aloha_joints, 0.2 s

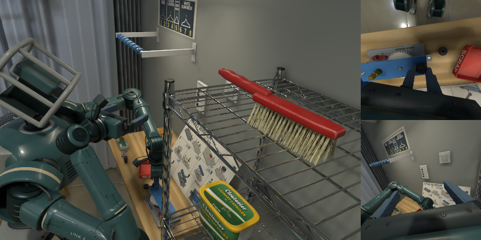R joints 75 31 -9 142 -106 88 41, 326 -84 499, 63 77 -7, 77 -63 0, 110. L joints 99 22 -108 101 -84 74 -109, 428 51 78, 0 0 -100, 10 100 0, 25. Torso joints 401. Base. Camera 332 -787 850, 19 86 -47, 98 -19 5
[1.731, 0.383, -1.885, 1.762, -1.475, 1.296, -1.894, 0.23, 1.317, 0.544, -0.156, 2.475, -1.851, 1.530, 0.719, 1.00, 0.401, 0.000, 0.000, 0.000]

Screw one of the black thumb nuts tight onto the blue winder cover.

[1.729, 0.391, -1.882, 1.774, -1.475, 1.284, -2.387, 0.00, 1.322, 0.543, -0.157, 2.474, -1.851, 1.531, 0.721, 1.00, 0.400, 0.000, 0.000, 0.000]
